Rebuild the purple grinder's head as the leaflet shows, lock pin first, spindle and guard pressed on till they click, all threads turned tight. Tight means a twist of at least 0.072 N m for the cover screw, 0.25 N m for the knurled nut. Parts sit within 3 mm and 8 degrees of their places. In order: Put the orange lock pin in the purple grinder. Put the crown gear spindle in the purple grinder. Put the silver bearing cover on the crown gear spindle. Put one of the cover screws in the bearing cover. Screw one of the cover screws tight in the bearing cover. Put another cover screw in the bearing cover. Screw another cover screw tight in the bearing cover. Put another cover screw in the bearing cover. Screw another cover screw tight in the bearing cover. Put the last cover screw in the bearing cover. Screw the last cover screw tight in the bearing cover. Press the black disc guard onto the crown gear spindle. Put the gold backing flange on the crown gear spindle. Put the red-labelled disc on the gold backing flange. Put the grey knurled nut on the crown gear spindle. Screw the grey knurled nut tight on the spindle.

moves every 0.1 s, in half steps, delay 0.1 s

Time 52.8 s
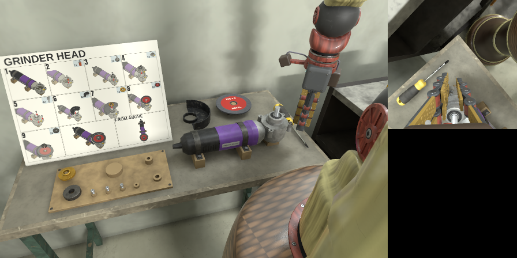C539 R573608391500600501457500410016e563447341

R458500498
R472500469
R502502458
R533498462
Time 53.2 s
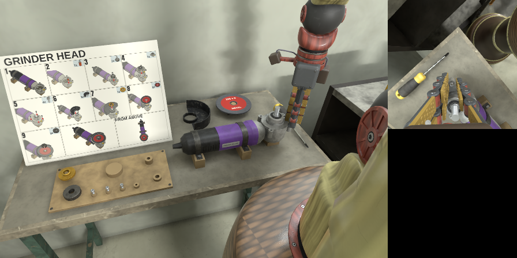C539 R567608393501600500457500410017e560447342

R541496482
R528494507
R494496529
R466498528
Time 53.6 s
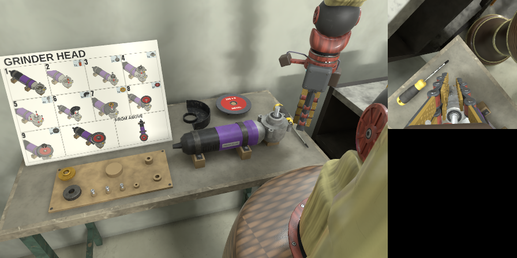C539 R573607391500600501457500410016e563447341

R456500496
R471500467
R499502460
R532500463
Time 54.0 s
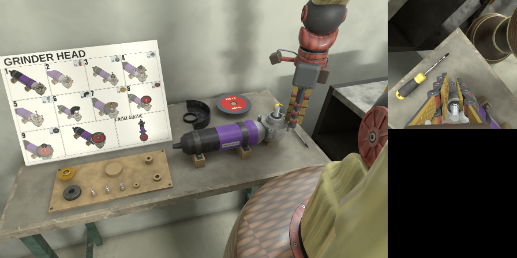C539 R567607393501600500457501410017e560447342

R541498482
R528496507
R496494525
R467496527
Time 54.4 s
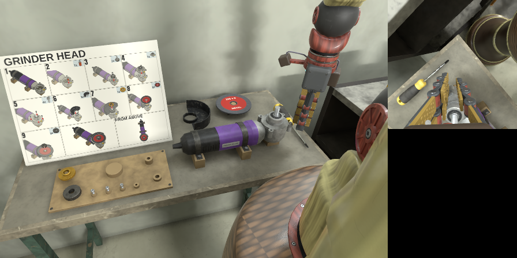C539 R573607392500600501457500410016e563447341

R458500498
R472502469
R504500459
R533498462
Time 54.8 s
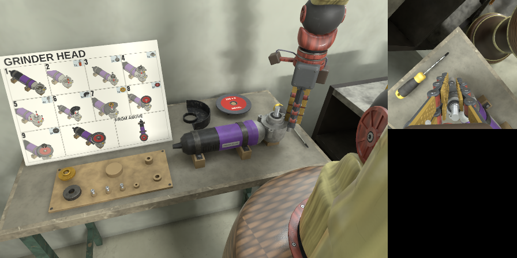C539 R567608393501600500457500410017e560447342

R541498482
R528496507
R496494528
R466496528
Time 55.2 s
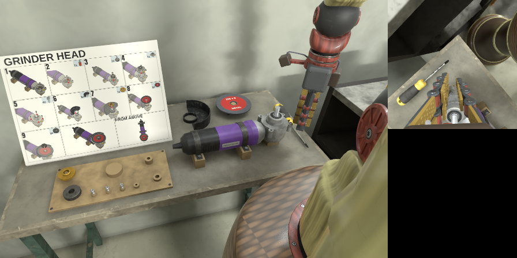C539 R573608392500600501457500410016e563447341

R456500496
R471500467
R502500458
R533500462
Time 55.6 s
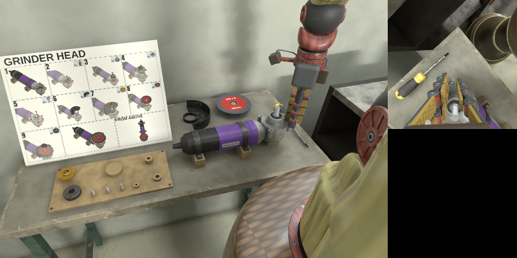C539 R567608393501600500457500410017e560447342

R542498481
R528496507
R494494527
R464496529
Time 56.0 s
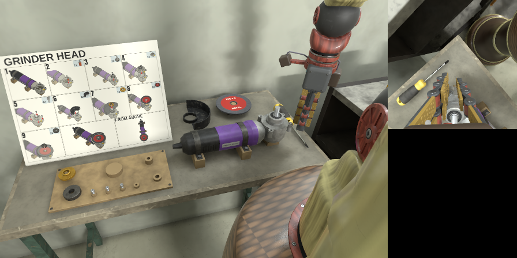C539 R573607391500600501457500410016e563447341

R458500498
R472500469
R505500458
R533498462
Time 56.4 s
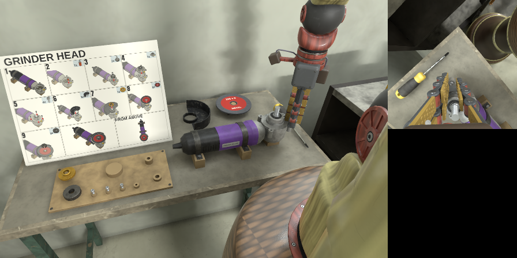C539 R567608393501600500457500410017e560447342

R541498482
R529496506
R505496517
R482496516
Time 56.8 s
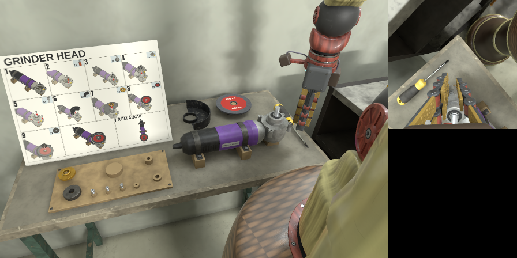C539 R573607391500600501457500410016e563447341

R471500504
R476498500
R487498498
hold
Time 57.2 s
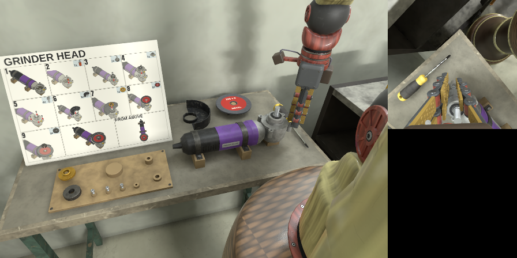C539 R569608394500600500457500410016e561447342

hold
hold
hold
R497498497
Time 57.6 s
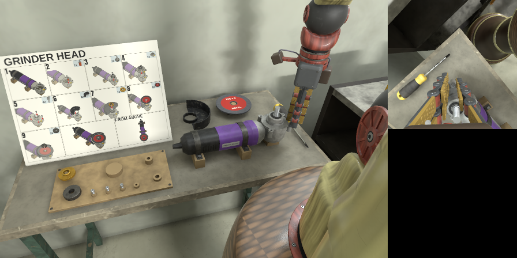C539 R569608394500600500457500410016e561447343

hold
R497498497
hold
hold
R492496485
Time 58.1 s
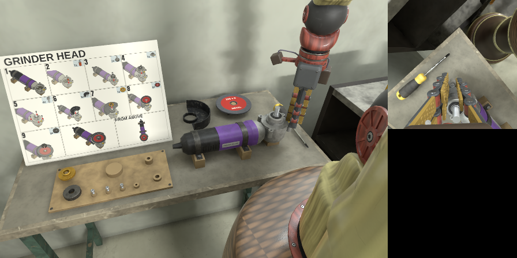C539 R568608394500600500457500410016e561447343

R489498473
R505498466
R525498464
R532498482
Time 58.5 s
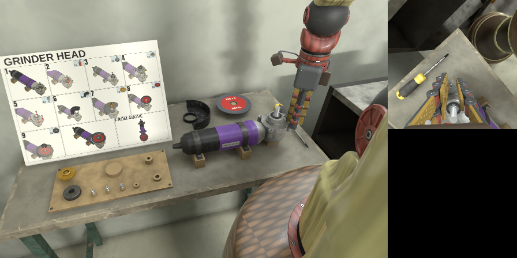C539 R569608392500600502457502410017e560446341

R525496507
R496500528
R467500532
R458502498
